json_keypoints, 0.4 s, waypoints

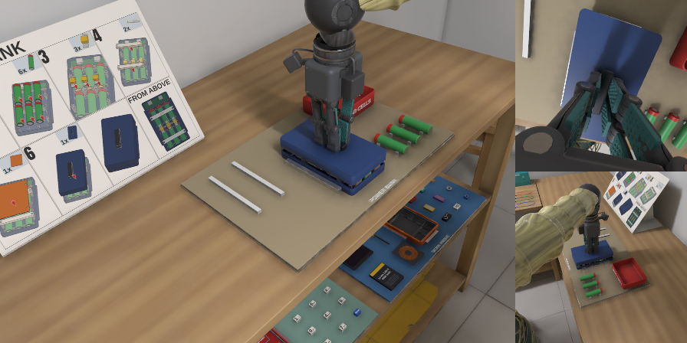R 682 196 73, 1 1 -100, 35 -94 0, 13. Camera 103 533 556, 73 -24 -64, -39 -92 -9
{"arm": {"points": [680.5, 194.9, 192.7, 675.9, 211.4, 72.7, 687.4, 180.2, 72.6]}}

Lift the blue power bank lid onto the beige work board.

{"arm": {"points": [662.0, 242.3, 214.6, 659.8, 252.5, 94.7, 666.7, 233.8, 94.6]}}
